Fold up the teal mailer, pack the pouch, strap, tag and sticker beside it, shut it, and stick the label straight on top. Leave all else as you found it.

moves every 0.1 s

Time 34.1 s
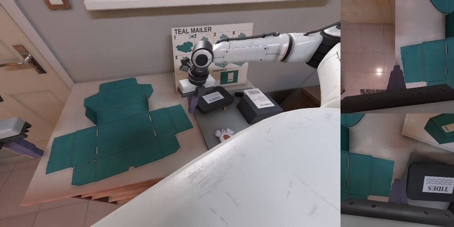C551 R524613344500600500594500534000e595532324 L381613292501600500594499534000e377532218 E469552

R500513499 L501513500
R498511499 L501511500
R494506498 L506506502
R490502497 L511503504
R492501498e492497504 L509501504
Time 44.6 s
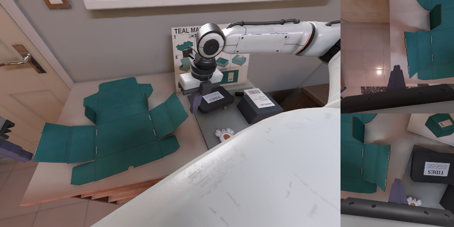C551 R524599330500600500594500534000e598528322 L389599281501600500594499533000e375526210 E469552

R514506453 L519507454
R500511460e499499501 L526511469
R485517470 L531516486
R474520481 L532520501
R471520487 L531520508e502502524
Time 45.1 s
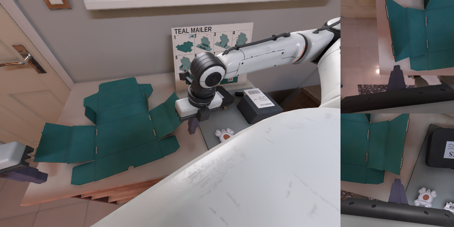C551 R519608312500600500594499534000e594529325 L405607271500600500594500533000e374530201 E469552

R475516491 L525516509
R482511494 L518511506
R490505497 L510506503
hold
R500500500
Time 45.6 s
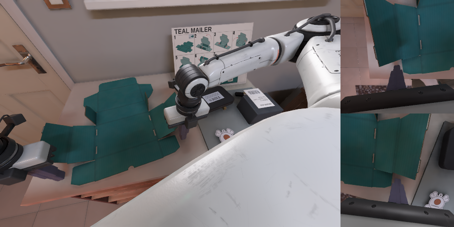C551 R512612310500600500594500534000e583531331 L411612273500600500594500533000e375531209 E469552

hold
R500501500
R500506500 L500506500
R499512500 L501512500
R498513499 L501513500
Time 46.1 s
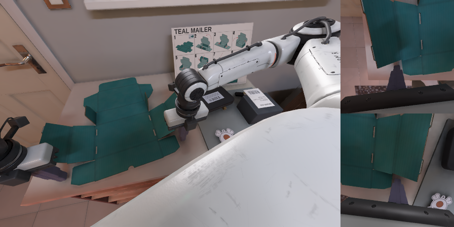C551 R512615310500600500594500534000e583532331 L412615273501600500594499533000e375532209 E469552

R498511499 L502511500
R494506498 L507507502
R489502497 L511503504
R491502497 L508501503
R496501499 L504500501
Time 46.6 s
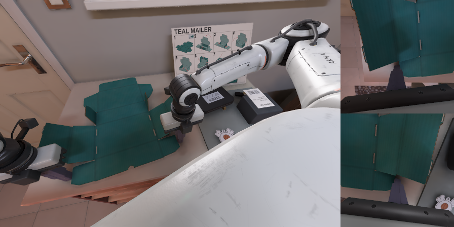C551 R510617309501600501594498534000e578533332 L414617274500600500594500534000e375533212 E469552

R496498499 L504497501
R496494499 L504493502500500499500
R495490498 L505490502
R495488498 L506489501
R494487498 L506488502
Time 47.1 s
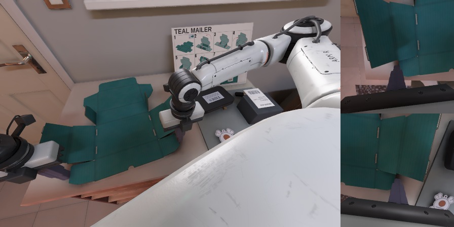C551 R509613309501600500594499534000e578532332 L414613274499600499594501534000e375532212 E469552

R493487498 L507486502
R492487497 L508486503
R492487497 L507488503
R500494500e504494498 L500495500
R509504504 L491503497
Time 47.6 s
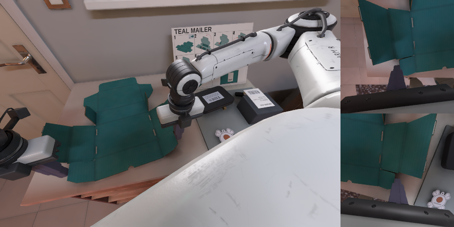C551 R508608308501600500594499534000e577529332 L415608275500600499594500533000e376530213 E469552

R513512505 L488512495e497502488
R511517503 L490518496
R505518502 L494518498
R499514500 L500514500
R494508498 L506508503
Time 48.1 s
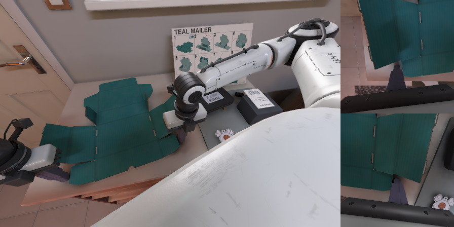C551 R511617309500600500594500534000e581533331 L412617273501600500594500534000e375533210 E469552

R490502497 L510503504
R491495497 L509495503
R493488497 L508487503
R489482496 L511482504
R486479495 L514480505
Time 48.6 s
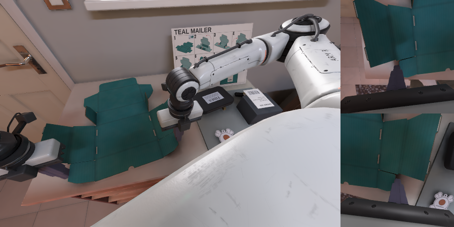C551 R507611308501600501594499534000e576531333 L416611275499600499594501534000e376532213 E469552

R482480494499500503500 L518481506502500497500
R479483493498500505500 L521483507502500495500
R475487491497500507500 L525487509503500493500e501494504
R474491491497500509500 L526490510503500491500
R474493491497500510500 L526492509503500491500
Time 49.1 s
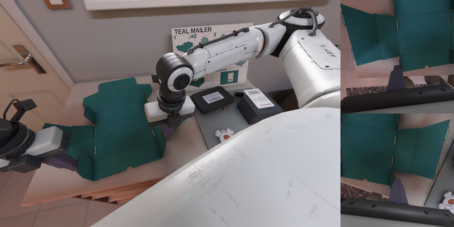C551 R495603304490599496594511534000e571528334 L428603279511599503594489533000e377528216 E469552

R475497491497500509500e495501501 L526497509503500491500
R475503491497500509500e496504502 L525503509504500490500
R477508492497500509500e497509501 L522507509504499490500
R480513493497500510500 L520512507503500491500
R482515494497500509500 L518515506503500491500
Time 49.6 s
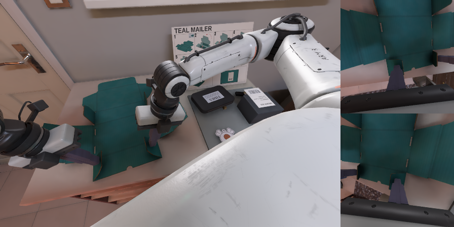C551 R483606299473596491590528533000e569531335 L441605284528596509590471532000e377533218 E469552

R485516495497500508500 L515516506503500492500e499510497
R489516496497500507500 L511516504503500493500
R494514497498500505500 L507514502502500496500
R496511499 L504511501
R498506499 L502507500
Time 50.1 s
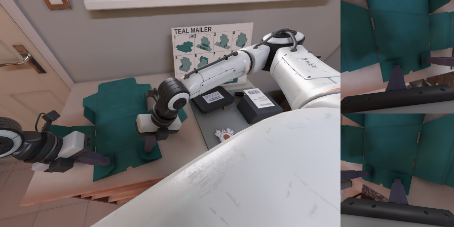C551 R478614297465593487587537531000e570539334 L446613286535593513587462531000e377538217 E469552

R501500501500500499500 L499500499
R510483504501500496500 L490482496498500503500
R520466507503500492500 L479466493497500508500
R525460508504500489500 L475460491496500511500
R526461509505500487500 L475461491495500512500
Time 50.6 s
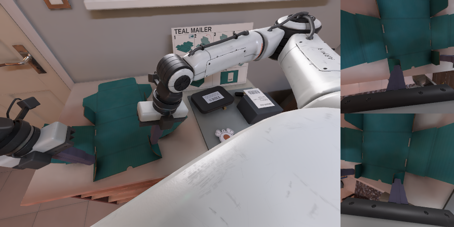C551 R487600301477597492591524533000e572531334 L437599282524597508591475533000e376531216 E469552

R522468508504500489500 L479469493496500511500
R516477505502500492500e497480498 L485478495497500508500e503481502
R508488503501500495500 L492488497498500505500
hold
R500500500
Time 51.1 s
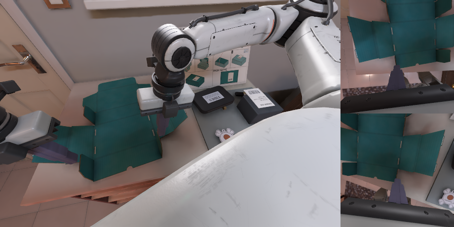C551 R492591303487599495593514533000e571522333 L431591280513599505593486534000e377523217 E469552

hold
hold
R496500510501493499500 L510500500500500501500
R492500521502485498500 L523500500499500502500
R488499531503478497500 L536500500498501504500
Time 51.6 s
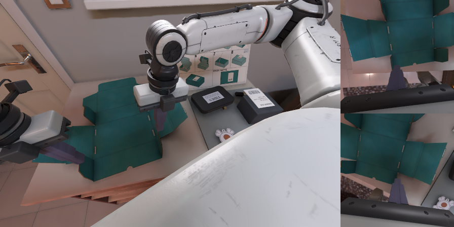C551 R490591309490599495587511548000e569522334 L438591280511599504593489534000e379522221 E469552

R485498540503472497500 L545499500498501505500
R483498544503470497500 L549499500498500505500
R483499544504469497500 L550499499498500505500
R483499544505469496500e475497502 L550500501499500504500e537488544
R483499545505469497500e474496501 L549502504499500503500e539490540
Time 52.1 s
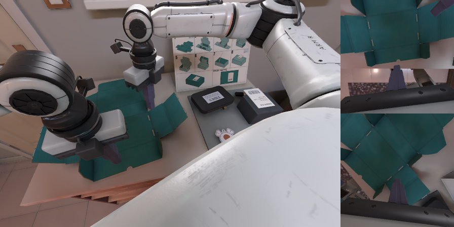C551 R480590333499600498547502588000e558523335 L465591281500600500594500534000e395516246 E469552

R482500546503468498500 L549504506e540496536
R482502547502468499500 L550506508e540502532
R481503547502468501500 L550507509e541503528
R481504547501469501500 L547510509e540504524
R481507546501469501500 L534519508
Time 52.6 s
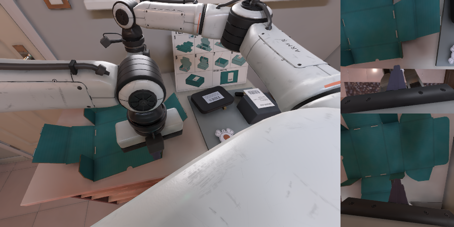C551 R470592358501600499488502599000e542525335 L492596285499600499594501533000e418516264 E469552

R482513542501471501500 L519528506
R488525528502482500500 L507533504
R494536513 L501532503
R498538504 L499526502
R500535501501500501500 L499518502
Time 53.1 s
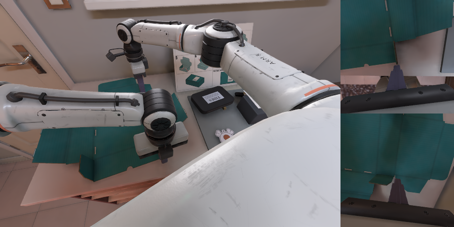C551 R466608368501600500467501594000e531534332 L495612287500600499594500533000e424526268 E469552

R500526500 L499510501
R500517500
R500508500
hold
hold
hold
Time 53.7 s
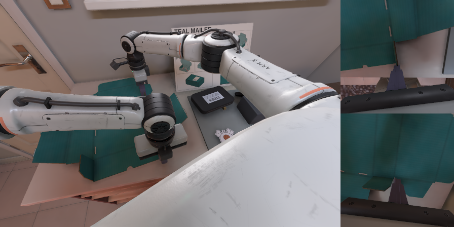C551 R466614368500600500467500594000e531539332 L495613287500600500594500533000e424527268 E469552

R500504500e499498500
R500508500
R499509500
R500508500 L500499501
R500509500 L499493504
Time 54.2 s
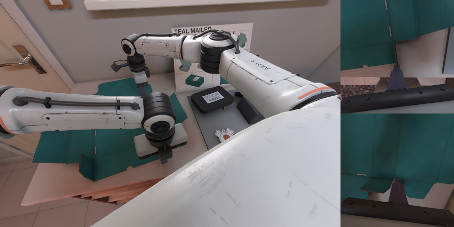C551 R466617369500600500467500594000e531539332 L495613287500600500594500533000e424527269 E469552

R500511500 L497487507
L497484509502500501500
L497484509504500501500
L496484512506500502500e499483497
L494484516508500503500
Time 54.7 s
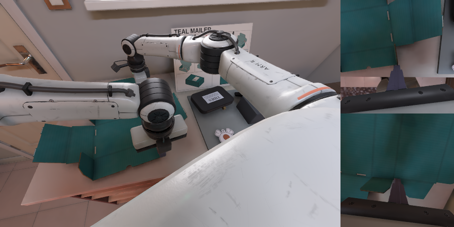C551 R466617369500600501467499594000e530539333 L493604291499600505594500533000e423521268 E469552

L493485519510500503500
L491487523511499504500
L489489527513499505500
L489492529515500505500
L489496530516500506500
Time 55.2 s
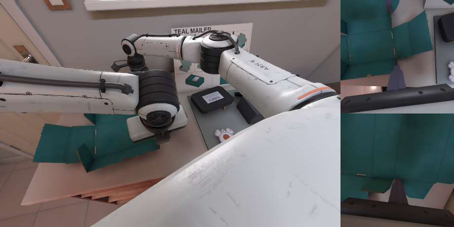C551 R466617369500600501467499594000e530539333 L489597302491596527594499533000e424513267 E469552

L489499530517499506500
L489499529516500506500
L489499528515500506500e510493501
L490502526514500505500e510494501
R500510499 L492505523512500504500
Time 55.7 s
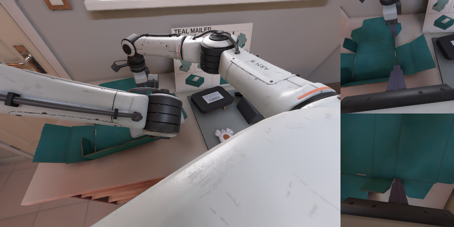C551 R466616369500600501467499594000e530539333 L484596316481583553594500533000e429509267 E469552

R500505499 L494507516507500502500
R500499499 L497508508
R500493500 L499506503
R500488500 L499506501
R501486498 L499506501
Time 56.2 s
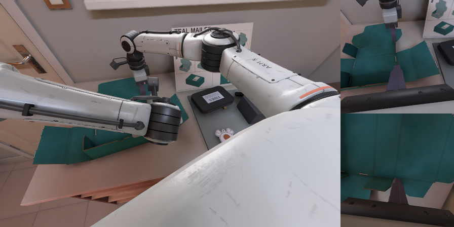C551 R466613368500600500467500594000e531538333 L483597320480579558594499533000e431510267 E469552

R502485495
R502484493502500500500
R503484493504500501500
R503484490505500502500e520486504
R504484487505500502500
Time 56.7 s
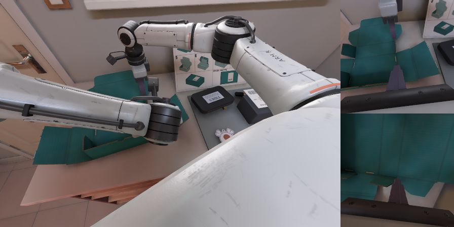C551 R467605365498600507467493594000e539532335 L483597320480579558594499533000e431510267 E469552

R505484484505500502500
R506485481505500502500
R508487478505499502500
R508490477504499501500
R508494476503500501500
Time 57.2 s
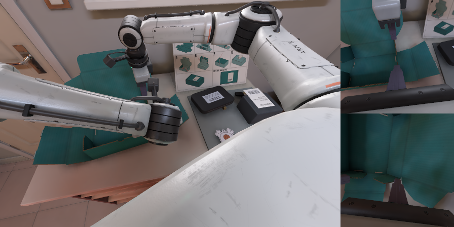C551 R471596355493598519467480592000e550527336 L483597320480579558594499533000e431510267 E469552

R508497475503500501500
R509501475503500501500e511496500
R509505475502500501500e509497500
R508509477501500500500e506500500
R508511480500500499539e503502500
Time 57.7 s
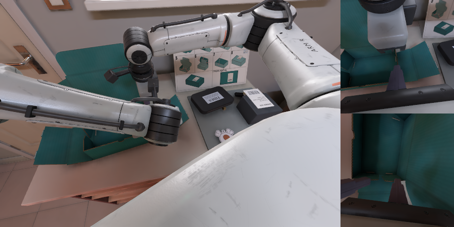C551 R475597342491596526468473591000e555525336 L483597320480579558594499533000e431510267 E469552

R507508486497500498500
R505505490493500497500
R504504490491500497500
R503503491492500497500
R503501492493500497500
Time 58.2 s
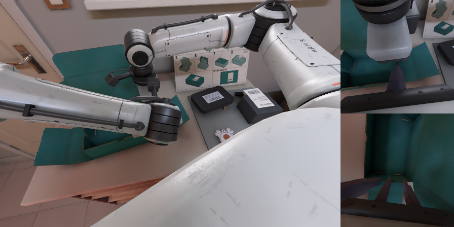C551 R478598335495598517467482593039e556526336 L483597320480579558594499533000e431510267 E469552

R503501491493500498500
R503501491493500498500
R503502492495500498500
R503505493497500499500
R503507493
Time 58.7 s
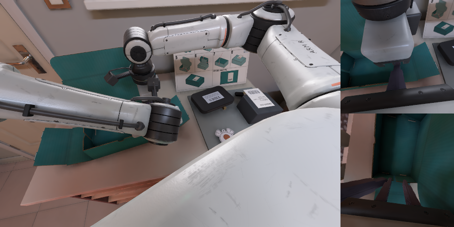C551 R480599330498600507467492594039e556527336 L483597320480579558594499533000e431510267 E469552

R502506496
hold
hold
L500500498
L499494494
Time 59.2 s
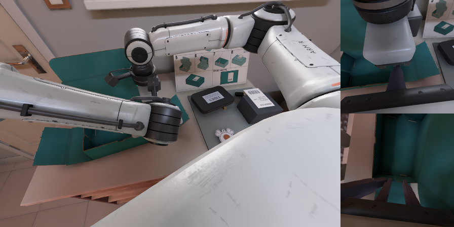C551 R480599330497600508467492594039e556527336 L483596319480579558594500533000e431510267 E469552

L492487489
L482483484499500500522
R501506498 L471484480494500498500e466485480
L465485478488500496500e456487473
L461486477485500495500e452492468
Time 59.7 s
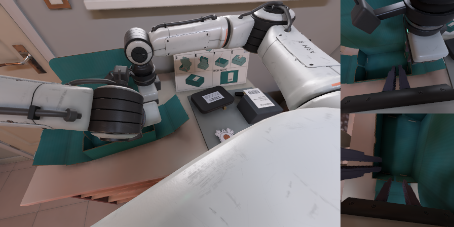C551 R480599330497600507467492594039e556527336 L469587309483586548594499533020e416503258 E469552

L459487476484500494500e453497465
L456490479485500494500e456502463
L454493484488500495500
L453498489491500496500
L452501492493500496500
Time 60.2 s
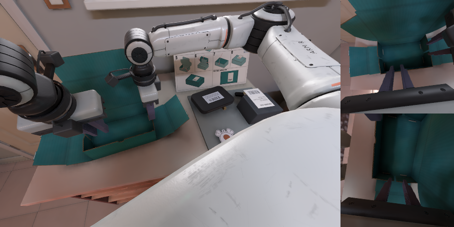C551 R480599330497600507467492594039e556527336 L444583299493596528594497533022e392506237 E469552

L452502493494500495500
L451502493494500495500
L451502494494501496500e484510470
L452502494494501497500
L452501494494500496500
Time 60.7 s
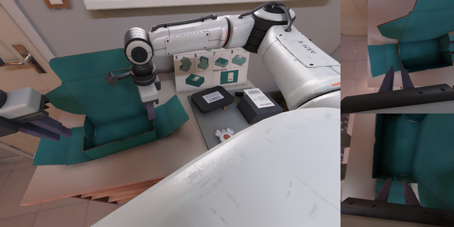C551 R480599330497600507467492594039e556527336 L417584296503598517594492533022e380513219 E469552

L452501493494500496500
L451501493495501496500
L452502494495501496500e496506490
L452504494495500496500e498504496
L455508495495500497500
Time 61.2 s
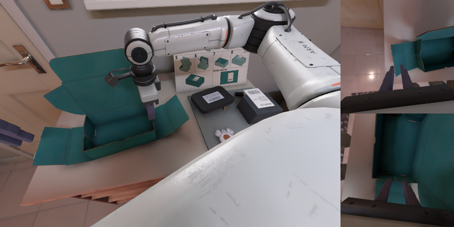C551 R480599330497600507467492594039e556527336 L390586292512599507593486533022e377518212 E469552

L465520497496500498500
L477531500
L486538502
L491539502
L494532502e500509504
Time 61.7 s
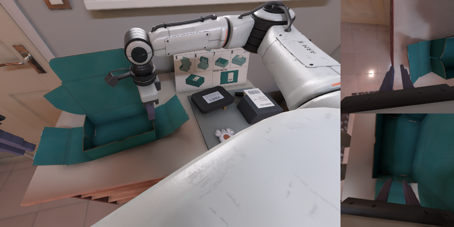C551 R480599330497600507467492594039e556527336 L380604291514599504593486534022e376526214 E469552

L496523502
L498512501
L499504500500500500500
hold
hold
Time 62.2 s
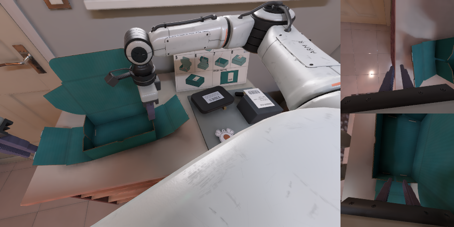C551 R480599330497600507467492594039e556527336 L379608292514599505593486533022e376528215 E469552

L510490504501500496528
L520481509503500493500
L526479511504501491500
L530481511503500489500
L535482512503500488500
